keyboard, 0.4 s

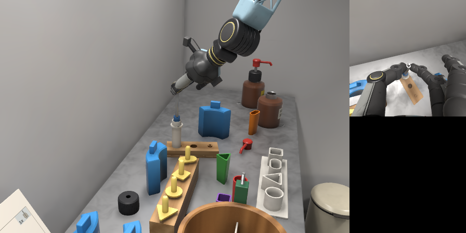R 17 378 1030, -55 69 47, 59 -7 80, 5, tips 0 -14 175, 30 94 176, 0 14 177, -30 96 176. Base. Camera 623, 0 42 91, 100 -1 0

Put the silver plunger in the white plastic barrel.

> f8 x5
